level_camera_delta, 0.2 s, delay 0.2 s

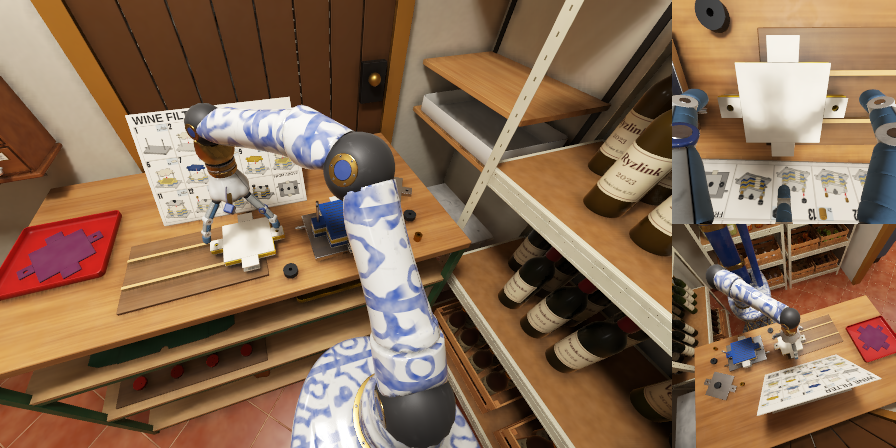R -239 503 470, 1 100 -4, -98 1 21, 142, tips 0 -93 140, 80 47 140, -80 46 140. Base. Camera 592, 0 74 67, 100 0 0

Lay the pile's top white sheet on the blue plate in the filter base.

R499545500500500500500t500501501i501500499m500500499 B500500500
